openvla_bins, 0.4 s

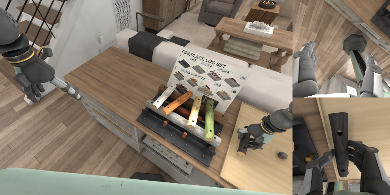R 527 225 668, 0 61 80, 80 48 -36, 28, tips 0 -23 144, 23 23 147, 0 23 147, -23 23 146. L -315 -8 443, 0 61 79, 100 7 -5, 126, tips 0 76 145, 23 -74 147, 0 -74 147, -23 -74 147. Base. Camera 730, 0 -61 -80

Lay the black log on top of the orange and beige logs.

95 79 94 127 155 161 28 128 128 128 128 128 128 128 128 128 128 128 128 128 128 128 128 128 128 255 128 128 128 128 128 128 128 128 128 128 128 128 128 128 128
